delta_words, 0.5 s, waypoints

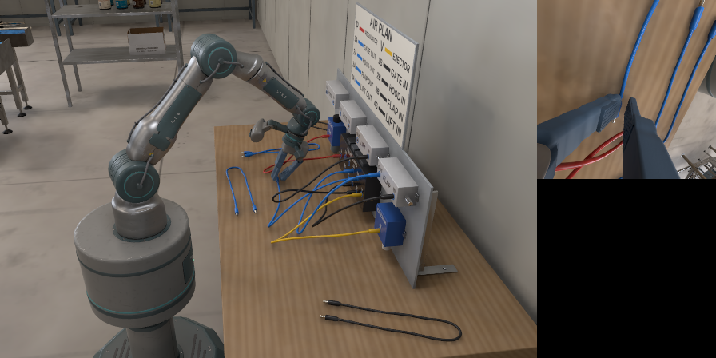R 17 835 1466, -38 92 -3, -92 -39 -8, 11. Base. Camera 1663, -1 50 87, 100 1 0

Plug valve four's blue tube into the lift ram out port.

R left 1 down 23 tipaway 0 B500500500
